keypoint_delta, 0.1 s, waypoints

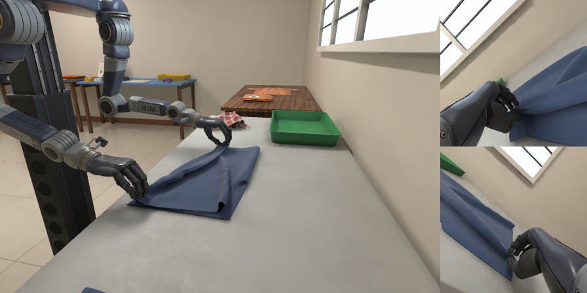R -223 353 606, 48 87 -11, 85 -49 -20, 11, tips 15 38 123, 22 62 126, 4 65 125, -13 64 123, -30 65 111. L 10 349 984, 48 87 -11, -85 49 19, 12, tips 15 -37 123, 22 -63 125, 4 -65 125, -13 -64 122, -29 -67 111. Base. Camera 386, 0 35 94, 100 1 0

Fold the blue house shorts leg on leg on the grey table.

R503496500466518509526487494t501476502i499516499m501511499r500512499l502513498 L503495499465518508522489495t500523502i499487500m500486500r501489500l502489498 B500500500
